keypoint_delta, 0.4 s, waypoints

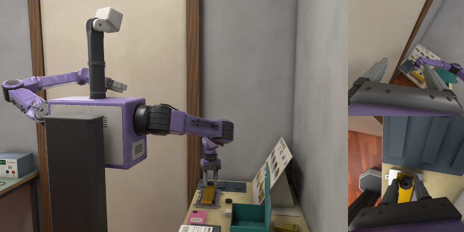R 180 592 1707, 0 100 0, 99 0 16, 41. L -271 114 1826, 91 32 24, 32 -20 -93, 94. Base. Camera 1446, 0 14 99, 100 1 0

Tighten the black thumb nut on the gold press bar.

R500500500546500452454500550 L500500500 B500500500
